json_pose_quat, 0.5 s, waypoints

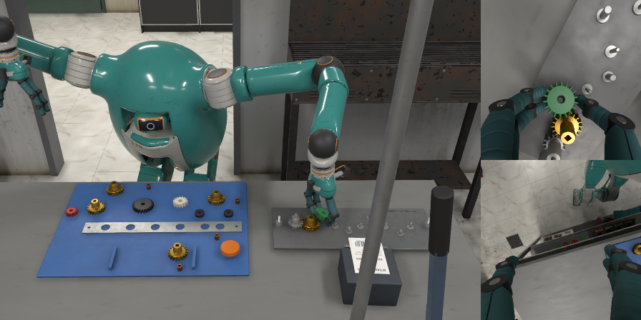R 301 -319 211, 0 0 -100, 0 100 0, 126, tips 0 -75 146, 12 74 147, -12 74 147. L 362 588 31, -7 8 -99, 77 64 -1, 40, tips 0 30 145, 12 -29 146, -12 -25 146. Base. Camera 1402 625 902, -80 -20 -56, -24 97 0
{"right": {"position": [0.301, -0.319, 0.211], "rotation": [0.002, 0.000, 1.000, -0.001], "gripper": 0.126, "thumb": [0.000, -0.075, 0.146], "index": [0.012, 0.074, 0.147], "middle": [-0.012, 0.074, 0.147]}, "left": {"position": [0.362, 0.588, 0.031], "rotation": [0.048, -0.423, -0.905, -0.019], "gripper": 0.040, "thumb": [0.000, 0.030, 0.145], "index": [0.012, -0.029, 0.146], "middle": [-0.012, -0.025, 0.146]}, "base": [0.000, 0.000, 0.000]}

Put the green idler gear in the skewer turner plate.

{"right": {"position": [0.301, -0.320, 0.210], "rotation": [0.000, 0.000, 1.000, 0.000]}, "left": {"rotation": [0.048, -0.423, -0.905, -0.020], "gripper": 0.048, "thumb": [0.000, 0.033, 0.145], "index": [0.012, -0.032, 0.146], "middle": [-0.012, -0.030, 0.145]}}
